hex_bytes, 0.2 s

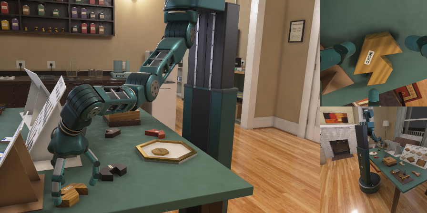R -227 352 670, 0 100 1, 81 0 -59, 94, tips 0 -37 153, 48 28 152, -63 36 153. Base. Camera 386, 1 20 98, 100 -3 0

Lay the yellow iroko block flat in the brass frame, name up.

7FB8058528008008005D4800800800800800800800800800800800800
